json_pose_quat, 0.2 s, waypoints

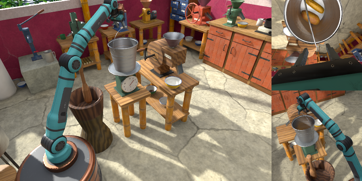R 945 -118 1223, 45 -6 -89, 10 99 -1, 60. Camera -388 -944 1705, 70 38 -60, 44 -89 -4
{"arm": {"position": [0.945, -0.118, 1.223], "rotation": [0.233, 0.048, 0.971, -0.019], "gripper": 0.060}}

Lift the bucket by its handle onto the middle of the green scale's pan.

{"arm": {"position": [0.902, -0.112, 1.253], "rotation": [0.234, 0.048, 0.971, -0.017], "gripper": 0.090}}
